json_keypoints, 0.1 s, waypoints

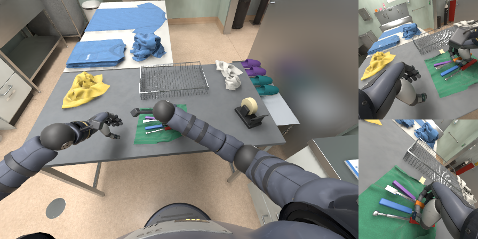R 538 18 860, 0 0 -100, 100 -8 0, 3, tips 18 33 106, 18 58 109, 6 45 63, -10 43 56, -22 42 51. L 470 207 917, 7 -38 -92, -100 0 -7, 45, tips 15 -17 125, 21 -77 126, 4 -77 125, -13 -78 121, -27 -79 109. Base. Head -6 54. Camera 123 -7 1438, 58 -6 -81, -10 -99 0
{"right": {"points": [538.3, 18.1, 980.2, 526.4, 19.2, 860.3, 549.7, 17.4, 860.2], "thumb": [18.1, 33.4, 106.2], "index": [18.2, 58.2, 108.6], "middle": [6.5, 45.2, 62.6], "ring": [-9.9, 42.5, 55.7], "little": [-21.9, 42.0, 51.0]}, "left": {"points": [461.4, 251.9, 1027.6, 437.6, 206.6, 914.3, 502.0, 206.9, 919.1], "thumb": [15.0, -17.0, 124.7], "index": [21.1, -76.5, 125.7], "middle": [4.0, -76.7, 125.4], "ring": [-12.8, -77.5, 121.4], "little": [-27.1, -79.4, 109.4]}, "base": [0.0, 0.0, 0.000], "head": [-0.102, 0.948]}

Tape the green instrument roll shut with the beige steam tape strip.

{"right": {"points": [538.8, 18.3, 970.7, 528.5, 19.1, 850.8, 548.5, 17.6, 850.7], "thumb": [18.3, 39.0, 103.9], "index": [19.2, 50.3, 104.4], "middle": [6.5, 44.4, 63.0], "ring": [-10.1, 42.4, 55.8], "little": [-21.1, 40.7, 52.2]}, "left": {"points": [460.8, 253.0, 1027.1, 437.8, 206.6, 914.2, 501.7, 206.9, 919.2], "thumb": [14.9, -16.9, 124.8], "index": [21.2, -75.8, 125.8], "middle": [4.0, -75.7, 125.3], "ring": [-12.9, -77.7, 121.4], "little": [-27.5, -78.7, 109.3]}, "head": [-0.105, 0.947]}
